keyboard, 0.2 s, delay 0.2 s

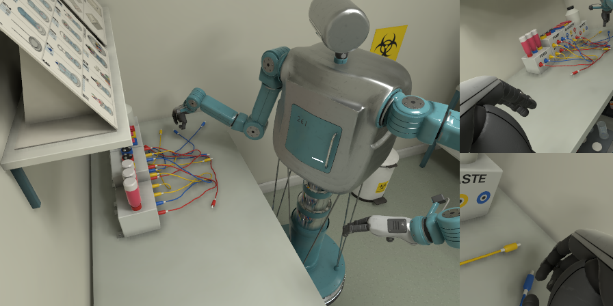R -244 903 1286, -15 98 -10, -57 0 82, 11, tips 17 29 106, 18 66 107, 6 43 74. L 366 727 537, -9 92 37, 98 15 -14, 96, tips 15 12 123, 21 -106 124, 4 -106 125. Base. Camera 978, 0 64 77, 100 0 0

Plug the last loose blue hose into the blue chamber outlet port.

R> a2 f5 w6 e17 j4
